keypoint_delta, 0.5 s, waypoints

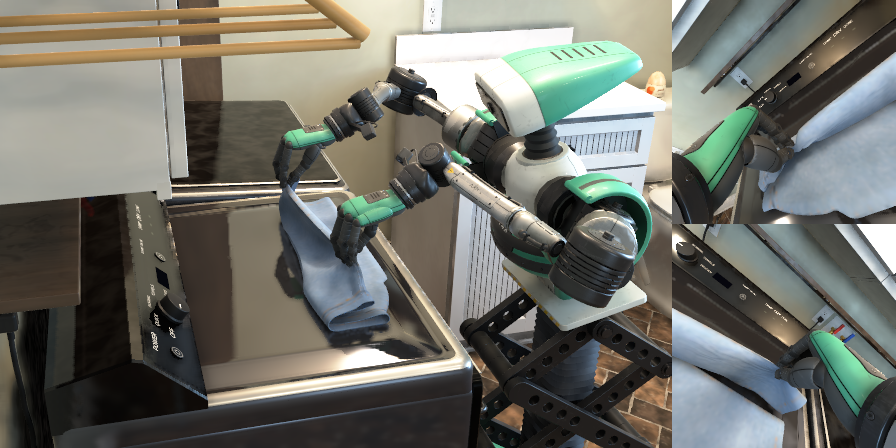R -92 679 1641, -36 93 -11, -89 -38 -26, 0, tips 16 43 125, 20 55 127, 2 49 125, -13 47 121, -27 48 109. L 25 690 1341, -27 96 -7, 93 28 25, 0, tips 16 -38 124, 22 -50 126, 8 -49 125, -12 -47 122, -27 -49 109. Base. Camera 1734, 0 43 90, 100 -1 0

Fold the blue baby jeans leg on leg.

R517519506508503501507504501t504538480i499478490m503490494r500500500l500501500 L510516503505501501504502501t503467483i497520491m497510494r500499500l500500500 B500500500
